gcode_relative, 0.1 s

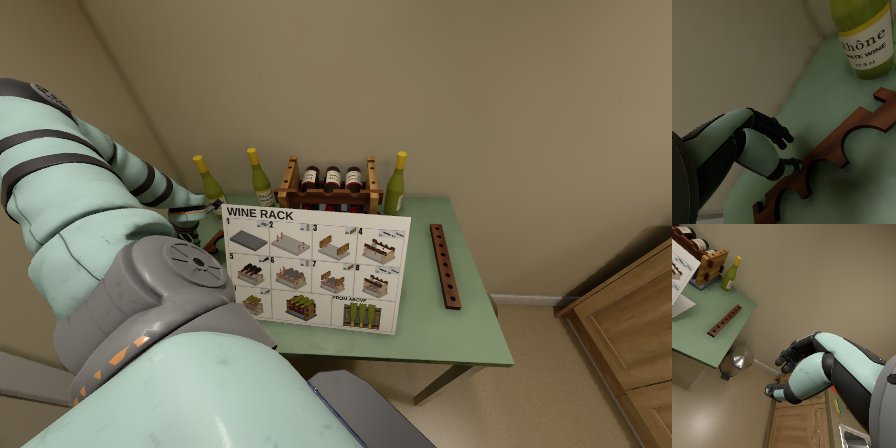R 344 -255 462, 0 0 -100, 92 38 0, 26, tips 12 20 105, 20 59 105, 6 59 105. L 117 682 77, -1 -2 -100, 37 -93 1, 24, tips 13 -21 105, 20 -58 106, 5 -58 106. Base. Head 42 46. Camera 64 55 639, 50 46 -73, 67 -75 -2

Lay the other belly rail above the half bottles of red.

T1 G91 G1 X0.0 Y0.4 Z0.1 A0.0 B0.0 C0.0 S26.3
T2 G91 G1 X-1.6 Y0.7 Z-1.9 A0.0 B0.0 C0.0 S28.4
